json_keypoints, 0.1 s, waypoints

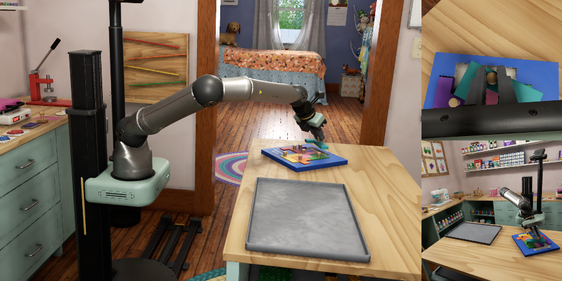R 721 190 85, 46 46 -76, 71 -70 0, 13. Base. Camera 564 -1468 524, -15 95 -28, 99 16 3
{"arm": {"points": [666.5, 134.4, 176.9, 709.4, 201.3, 85.5, 733.0, 177.9, 85.5]}, "base": [0.0, 0.0, 0.000]}

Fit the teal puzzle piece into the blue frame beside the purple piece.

{"arm": {"points": [679.1, 153.5, 170.8, 710.4, 226.0, 79.9, 727.6, 215.8, 79.9]}, "base": [-0.1, 0.0, 0.000]}
